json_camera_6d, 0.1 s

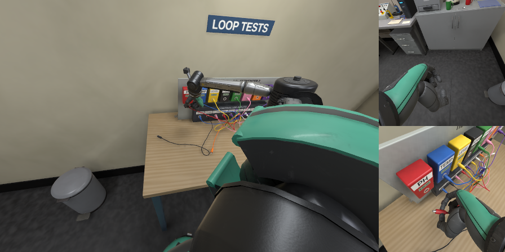R -7 -104 733, -54 54 65, 75 -5 66, 0, tips 15 35 106, 21 56 108, 7 45 62, -10 43 55, -22 42 51. L -586 378 92, -18 40 90, 80 -47 37, 10, tips 18 -29 106, 18 -65 108, 6 -44 74, -10 -41 66, -22 -39 60. Base. Head -52 37. Camera 560, 6 -77 -64
{"right": {"position": [-0.007, -0.104, 0.733], "rotation": [-0.387, -0.841, 0.379, 0.748, -0.046, 0.662], "gripper": 0.000, "thumb": [0.015, 0.035, 0.106], "index": [0.021, 0.056, 0.108], "middle": [0.007, 0.045, 0.062], "ring": [-0.010, 0.043, 0.055], "little": [-0.022, 0.042, 0.051]}, "left": {"position": [-0.586, 0.378, 0.092], "rotation": [-0.576, -0.782, 0.237, 0.797, -0.474, 0.373], "gripper": 0.010, "thumb": [0.018, -0.029, 0.106], "index": [0.018, -0.065, 0.108], "middle": [0.006, -0.044, 0.074], "ring": [-0.010, -0.041, 0.066], "little": [-0.022, -0.039, 0.060]}, "base": [0.000, 0.000, 0.000], "head": [-0.902, 0.644]}

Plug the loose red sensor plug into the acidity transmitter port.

{"right": {"position": [-0.006, -0.107, 0.736], "rotation": [-0.343, -0.852, 0.396, 0.775, -0.019, 0.631], "gripper": 0.000, "thumb": [0.019, 0.044, 0.102], "index": [0.021, 0.047, 0.104], "middle": [0.007, 0.045, 0.062], "ring": [-0.010, 0.044, 0.055], "little": [-0.022, 0.042, 0.051]}, "left": {"position": [-0.586, 0.378, 0.092], "rotation": [-0.576, -0.782, 0.237, 0.797, -0.475, 0.373], "gripper": 0.010, "thumb": [0.018, -0.030, 0.107], "index": [0.018, -0.065, 0.108], "middle": [0.006, -0.043, 0.074], "ring": [-0.010, -0.041, 0.065], "little": [-0.021, -0.039, 0.060]}, "base": [0.000, 0.000, 0.000], "head": [-0.900, 0.644]}
